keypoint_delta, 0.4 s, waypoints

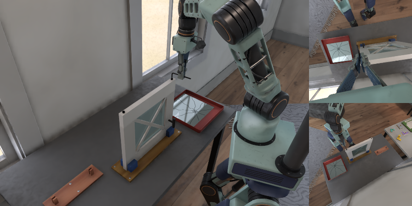R 130 553 927, 0 100 0, -55 0 -83, 3. Base. Camera 934, 1 61 79, 100 -2 0

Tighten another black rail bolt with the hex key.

R499496500496500496500500504 B500500500
